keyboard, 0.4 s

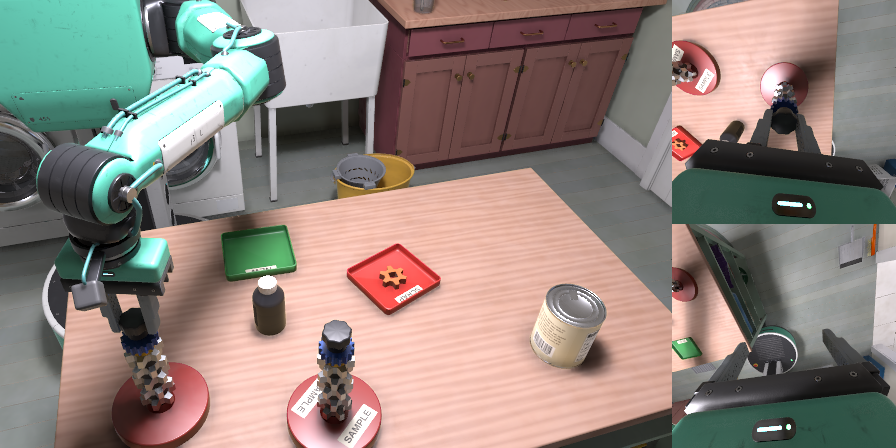R -685 327 510, 0 100 0, -99 0 -17, 110. L -236 541 447, 0 100 0, -100 0 4, 34. Base. Camera 737, 1 65 76, 100 -2 0

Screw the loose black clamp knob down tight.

L> q17 z13
